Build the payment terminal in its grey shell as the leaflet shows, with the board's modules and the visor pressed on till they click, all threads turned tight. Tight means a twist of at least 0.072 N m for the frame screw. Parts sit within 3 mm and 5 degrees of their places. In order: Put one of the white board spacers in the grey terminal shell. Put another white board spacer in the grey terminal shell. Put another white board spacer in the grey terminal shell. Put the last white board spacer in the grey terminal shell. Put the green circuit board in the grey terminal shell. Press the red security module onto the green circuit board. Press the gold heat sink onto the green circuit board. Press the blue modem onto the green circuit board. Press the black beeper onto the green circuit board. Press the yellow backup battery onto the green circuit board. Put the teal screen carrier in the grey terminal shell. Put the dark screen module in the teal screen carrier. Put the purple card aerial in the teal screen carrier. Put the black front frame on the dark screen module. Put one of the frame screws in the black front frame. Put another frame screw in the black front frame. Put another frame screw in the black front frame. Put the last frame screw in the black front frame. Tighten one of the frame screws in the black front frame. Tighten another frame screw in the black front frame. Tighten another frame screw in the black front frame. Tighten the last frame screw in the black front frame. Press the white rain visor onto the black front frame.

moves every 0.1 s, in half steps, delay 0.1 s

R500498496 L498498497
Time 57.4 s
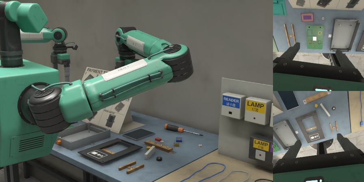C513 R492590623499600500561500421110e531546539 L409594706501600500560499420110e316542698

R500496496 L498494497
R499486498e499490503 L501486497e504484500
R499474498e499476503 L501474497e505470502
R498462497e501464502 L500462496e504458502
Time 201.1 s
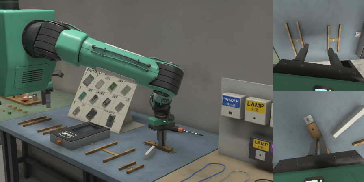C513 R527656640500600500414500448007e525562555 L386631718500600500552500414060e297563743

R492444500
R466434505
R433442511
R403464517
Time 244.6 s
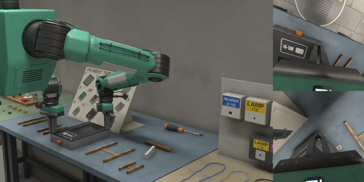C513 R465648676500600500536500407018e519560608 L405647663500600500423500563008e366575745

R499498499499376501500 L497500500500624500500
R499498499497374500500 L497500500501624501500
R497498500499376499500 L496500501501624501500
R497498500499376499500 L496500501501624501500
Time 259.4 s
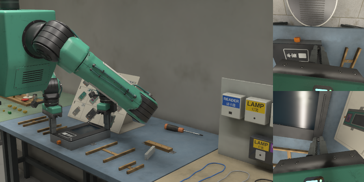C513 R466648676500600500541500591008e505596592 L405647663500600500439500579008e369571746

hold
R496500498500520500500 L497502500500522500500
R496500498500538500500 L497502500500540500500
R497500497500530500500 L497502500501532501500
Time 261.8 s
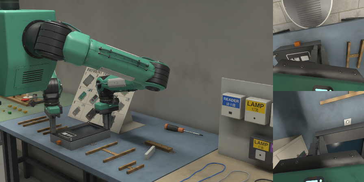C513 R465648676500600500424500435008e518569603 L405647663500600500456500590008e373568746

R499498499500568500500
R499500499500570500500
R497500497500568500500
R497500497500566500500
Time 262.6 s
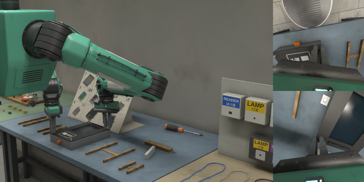C513 R465648676500600500404500526008e515578599 L405647663500600500456500590008e372568746

R499500499500568500500
R499500499500568500500
R499500499500566500500
R499500499500566500500
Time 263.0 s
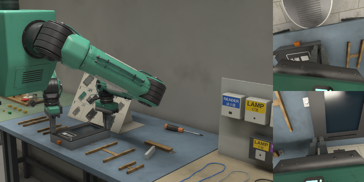C513 R465648676500600500428500569008e513583597 L405647663500600500456500590008e373568746

R499500499500568500500
R500500500501568499500
R499500499501568499500
R499500499500564500500
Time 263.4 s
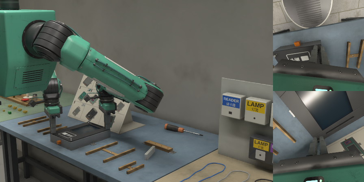C513 R465648676500600500468500595008e511588595 L405647663500600500456500590008e373568746

R499500499500540500500
R500500497500516500500
hold
hold
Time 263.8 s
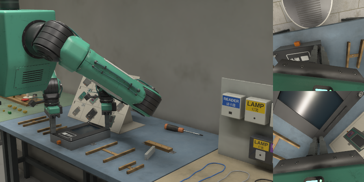C513 R465648676500600500492500600008e509591594 L405647663500600500456500590008e373568746

R499498499 L499498499500500500500
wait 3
R499498499500500500510 L499498499500500500510
L499498499500500500509
hold
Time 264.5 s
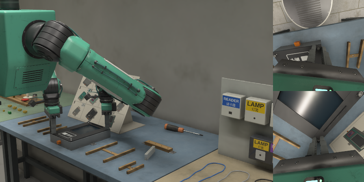C513 R465648676500600500492500600018e509591593 L405647663500600500457500590018e373568746

L499500499
hold
R499480496500498500500 L499486501500494500500
R500460492500496500500 L497472506500488500500
R504456469500484500500 L497474520501464499500
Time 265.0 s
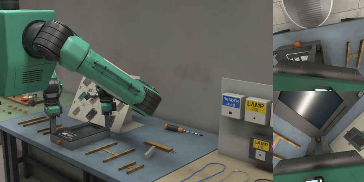C513 R465647676500600500492500600018e509591593 L405646663500600500455500589017e372567746

R506468439500468500500 L498486535501436499500
R508484410499450499500 L499494548500412500500
R507494391499438499500 L498496554500398500500
R492498387499426499500 L500496558501392501500
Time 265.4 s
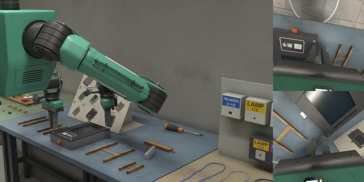C513 R467640665500600500471500596018e514586585 L405643670500600500423500564017e361568749

R468498390500416500500 L500496558501392501500
R435500416499414501500 L500496558501392499500
R404500442497414500500e498502521 L500496561501390499500e431502502
R386500470499422499500e487518565 L498496562501390499500e439500500
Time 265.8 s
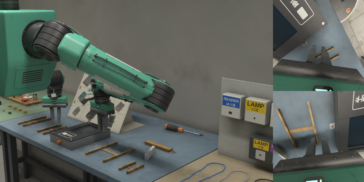C513 R461640643500600501423499564018e518580570 L405642682500600500400500491017e344571750

R382498485499430499500e478530587 L500498561501390499500e445502497
R391500493499442501500e470534588 L507498554501390499500
R410500494499452501500 L513496546500392500500
R441508495500468500500 L523494533500392500500
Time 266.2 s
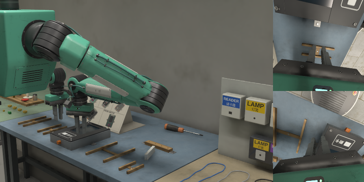C513 R437640638500600500402500517018e514586586 L406641695500600500438500422017e333571750

R468516495500482500500 L532494525501390499500
R487514495 L542496515501392499500e522528488
L551496507501392499500e536532485
L558496500500390500500e546538482
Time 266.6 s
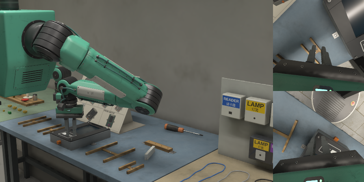C513 R429642638500600500400500501018e510589593 L412641702500600500512500401017e332576748

L558496495500392500500e549542479
L561496495501390499500e550544475
L560496496501392499500e550542472
L561494495501390499500
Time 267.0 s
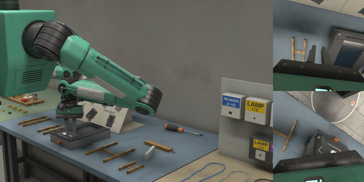C513 R429643638500600500400500502018e510589593 L424640702500600500579500439017e342585743

L558494495501392499500
L554496496501402499500
L545498496501418499500
L530504497501444499500e527520480
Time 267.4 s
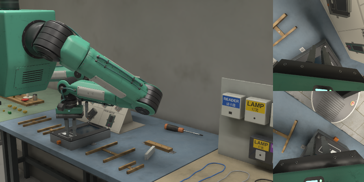C513 R429642638500600500400500502018e510589593 L437639701500600500599500511017e351594736

L514512498501470499500
L504512499500486500500
L500506497500496500500
L499500499
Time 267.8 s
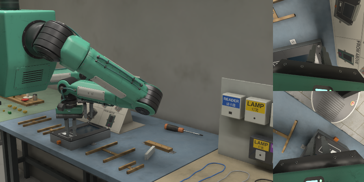C513 R429642638500600500400500502018e510589593 L441641701500600500592500539017e355597733

hold
hold
R499510499 L501508499
R497522497 L503520500
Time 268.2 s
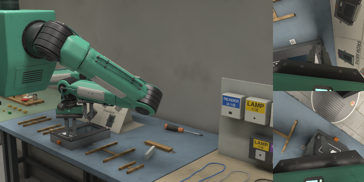C513 R429643638500600500400500502018e510589593 L441642701500600500592500539017e355597733

R496524496 L501524499
R497520497500496500500 L499520499500504500483
R497512500500462500500 L499512499500538500500
R497504500500418500500 L500504500500582500500e508468526
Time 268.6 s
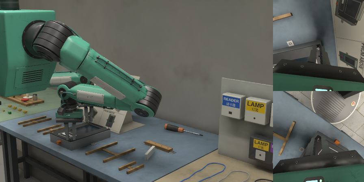C513 R429648637500600500400500498018e509591592 L441646701499600500594501535008e355599732

R500500500499394499500 L501502501500608500500
R500498500499386499500e521436557 L501502501500616500500
R500498500500386500500 L501502501500616500500
R500498500500386500500 L501502501500618500500
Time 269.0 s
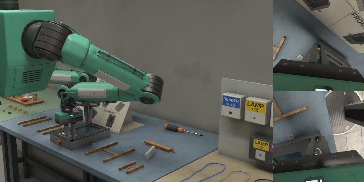C513 R428648638501600500429501430018e513581601 L441646701500600500592500461007e356591737

R499498499497386500500 L501502501500618500500e515458524
R499498499499386499500e502432561 L501502501500618500500
R499498499499386499500 L501502501500618500500
R499498499499386499500 L501502501500618500500
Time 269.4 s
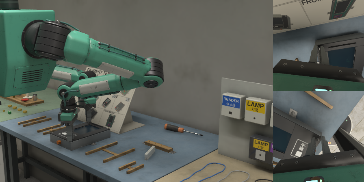C513 R428648637500600500504500400018e514568613 L441646701500600500531500405007e359583742

R499498499497386500500e490428559 L501502501500616500500
R499500499497386500500 L501502501500618500500
R500500500500386500500e483434552 L501502501500618500500
R500498500500386500500e491466525 L501502501500618500500
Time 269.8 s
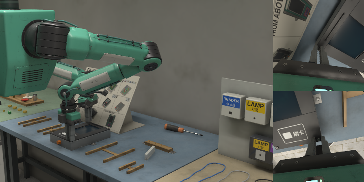C513 R428648638500600500576500435018e512554626 L442646701500600500450500414008e362576746

R500498497499388499500e495486510 L501502501500616500500
R500498497499386499500e501494501 L501502501500616500500
R500498500499386499500e500498500 L501502501500616500500
R500500500499388499500e501500499 L501502501500616500500
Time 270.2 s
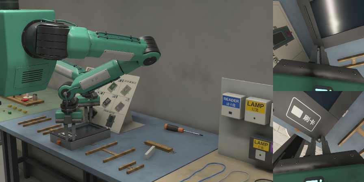C513 R429648637500600500599500513018e510549630 L442646701500600500402500480007e365568748

R499500499499388499500e491476520 L501502501500616500500
R499500499500390500500 L499502501500616500500
R499498499500422500500 L499502501500618500500
R499498499500468500500 L499502501500616500500
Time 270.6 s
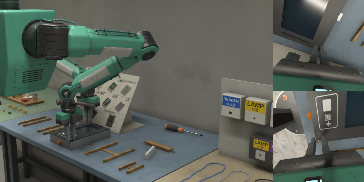C513 R429648638500600500561500579018e507544634 L442646701500600500420500560008e368561749

L499502501500616500500e520466503
L500502503500618500500
L500502503500618500500
R500500500500504500482 L500502503500610500510
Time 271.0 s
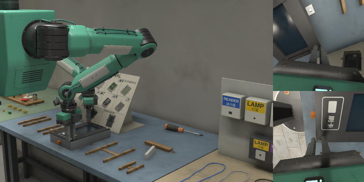C513 R429648637500600500555500583018e506542636 L442646701500600499491501600008e372555750

R500500500500540500500 L500502503501540499500
R499498499500588500500 L499502501501448499500
R497498494501616501500 L497498497500392500500e487526498
R497498494501624501500 L499498496500378500500
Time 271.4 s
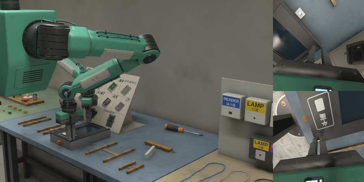C513 R429648638500600500584500554008e509547631 L442647702500600500496500600018e373554750

R497498494501626501500 L499498496503376500500
R496498493500624503500 L497498497503376500500
R496498493500624503500 L499498499501376499500e487528495
R495498494500624503500 L499498499501378499500
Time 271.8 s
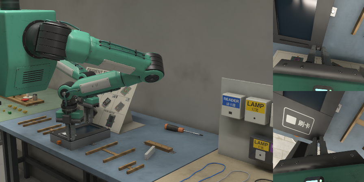C513 R429648638501600500595499469008e514563617 L442647701500600500419500559018e369560750

R495498494500626503500 L499498496501376499500
R495498494503626503500 L499498496501376499500
R495498494503626503500 L499498499500376500500
R495498494501624504500 L497498500500378500500e488532490
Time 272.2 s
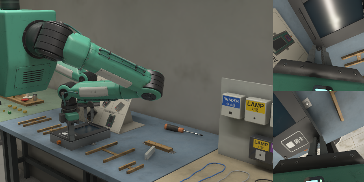C513 R429648638501600500534500406008e513578604 L442647701500600500404500473018e366567748

R493498496500626503500 L499500499501376499500
R493498496501626501500 L497500497501376499500
R494498497501624501500 L497500497501378499500
R494498497503624503500 L499498499501378499500e489534486
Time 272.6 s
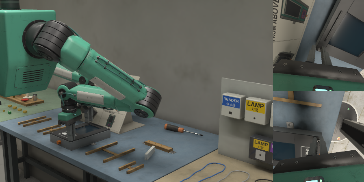C513 R429648638501600500447500415008e509591592 L442647701500600500461500408018e362575746

R494498497503626503500 L499498499501376499500
R497498497501626501500 L499498499500376500500
R497498497501626501500e464540462 L499500499500376500500e486538480
R499498499501624501500e486514485 L499498499501376499500
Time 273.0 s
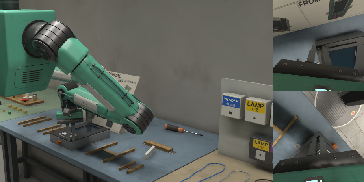C513 R429648638500600500401500489008e500604580 L442647701500600500548500412018e359583742

R499498499501624501500e499502499 L501498499501378499500
R500498497500624500500e497504497 L500500497501378499500
R500498497501626499500e500500500 L500500497501374499500
R500498497501624499500e501498501 L500498497501376499500
